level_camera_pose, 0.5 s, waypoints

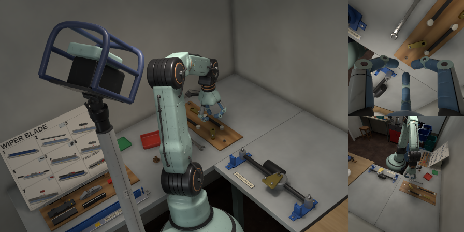R 19 1083 1428, 0 100 0, 72 0 70, 28, tips 0 -26 132, 18 10 133, -18 10 133. Base. Camera 1227, -8 59 80, 99 13 0
R505771607500600500572500570028t500500500i500500500m500500500 B500500500

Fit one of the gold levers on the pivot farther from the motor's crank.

R505783610500600501600500499021t500506499i499499499m501499499
